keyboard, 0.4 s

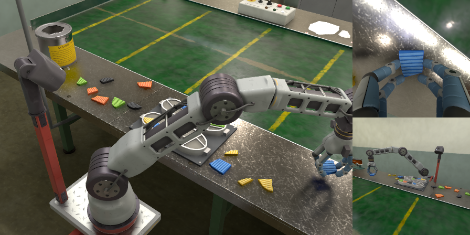R 503 833 792, 0 100 0, 100 0 -4, 44, tips 19 -29 147, 18 32 147, -18 22 145, -18 -22 145. Camera 879, 1 62 78, 100 -2 0

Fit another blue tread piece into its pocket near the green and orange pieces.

> a83 r18 w49 q12 x14
